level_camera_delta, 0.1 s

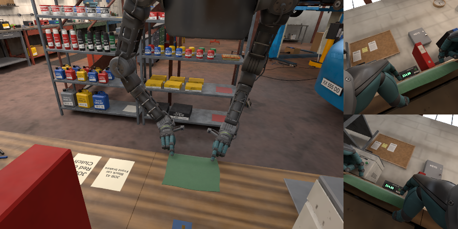R 19 546 660, 15 56 -82, -10 -81 -57, 33, tips 15 14 124, 15 79 125, 6 44 75, -10 40 66. L 183 544 631, -42 56 -71, 10 81 58, 33, tips 15 -14 125, 15 -79 125, 6 -44 75, -10 -40 66. Base. Camera 539, 1 47 88, 100 -3 0

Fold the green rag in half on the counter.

R500489498500500500493t500507500i500494500m500500498r500500498 L500489498500500500493t500493499i500506499m500500498r500500498 B500500500
